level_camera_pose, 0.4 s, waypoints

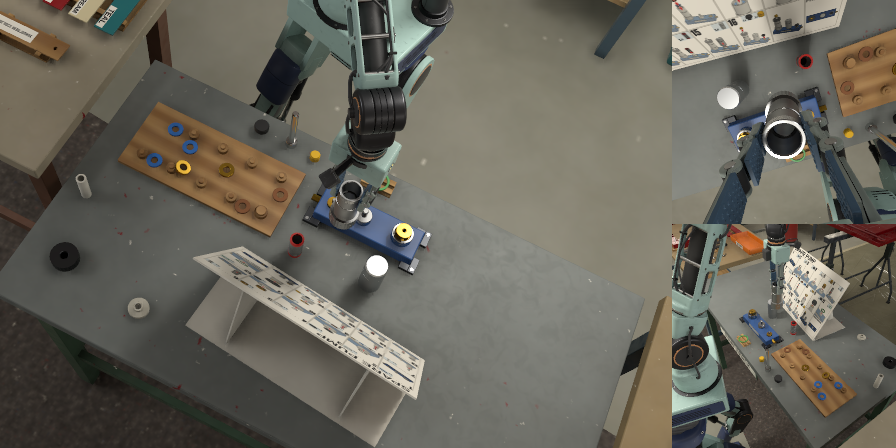R 182 1251 616, 0 100 1, -87 -1 50, 41. Base. Camera 1495, 11 91 40, 99 -12 0
R545813404500600501413499550041 B500500500

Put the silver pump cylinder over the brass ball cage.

R577825406500600501400500510032
